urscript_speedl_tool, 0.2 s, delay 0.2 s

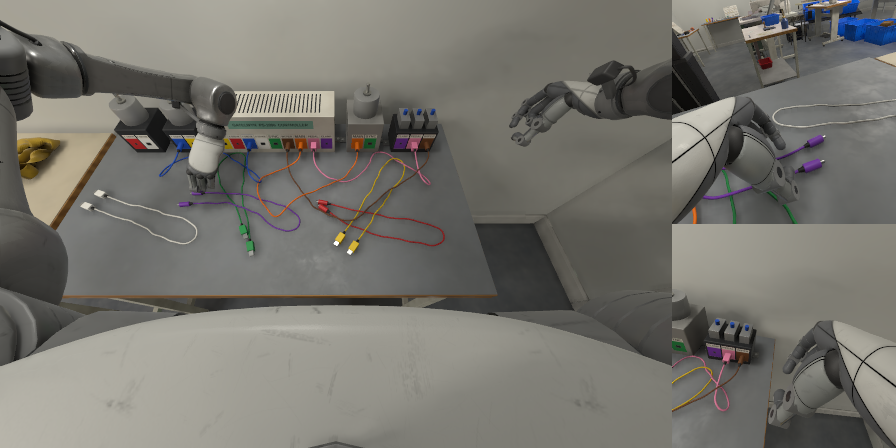R 391 343 411, -33 94 9, 26 0 96, 13, tips 16 30 122, 18 71 123, 7 47 80, -11 44 71. L -387 514 406, -41 91 0, 0 0 100, 13, tips 16 -30 122, 18 -71 124, 7 -47 80, -11 -43 71. Base. Head 0 62. Camera 1391, 0 88 47, 100 0 0

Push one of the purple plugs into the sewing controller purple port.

speedl(in_tool([-0.002, 0.000, 0.000, 0.00, 0.00, 0.00]), a=5) # right
rq_move(224) # right
set_thumb([0.000, 0.000, 0.000]) # right
set_index([0.000, 0.000, 0.000]) # right
set_middle([0.000, 0.000, 0.000]) # right
set_ring([0.000, 0.000, 0.000]) # right
speedl(in_tool([0.040, -0.005, 0.071, 0.00, 0.00, 0.00]), a=5) # left
rq_move(222) # left
set_thumb([0.000, 0.000, 0.000]) # left
set_index([0.000, 0.000, 0.000]) # left
set_middle([0.000, 0.000, 0.000]) # left
set_ring([0.000, 0.000, 0.000]) # left
set_base([0.000, 0.000, 0.00])
set_head([0.00, 0.00])
